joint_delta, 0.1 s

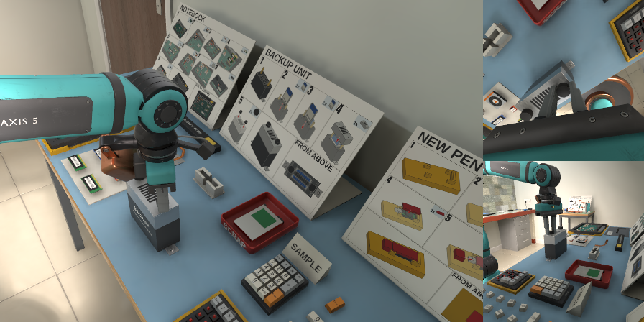R joints 22 -5 108 0 77 -156, 564 -201 131, 0 0 -100, -72 -69 0, 23. Camera 186 -557 651, 70 35 -63, 50 -86 8

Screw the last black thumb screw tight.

R500500499500501615477
